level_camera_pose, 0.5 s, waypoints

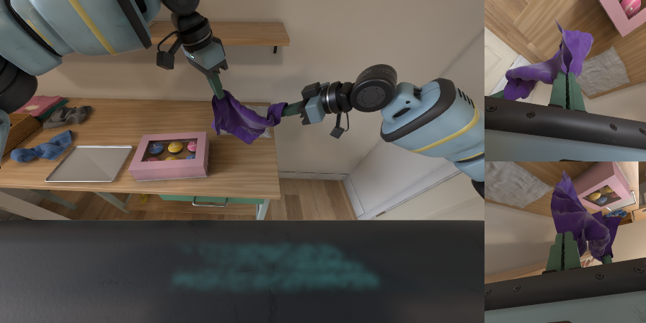R 118 284 406, -69 57 45, -52 4 -85, 2. L -63 230 415, 23 97 13, -59 3 81, 2. Base. Head 0 52. Camera 574, 0 79 62, 100 0 0
R530571352431557545448504415002 L484558354523597513441503581002 B500500500 E500500

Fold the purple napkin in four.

R532564351433569526465501406005 L482561354531594514456501590001
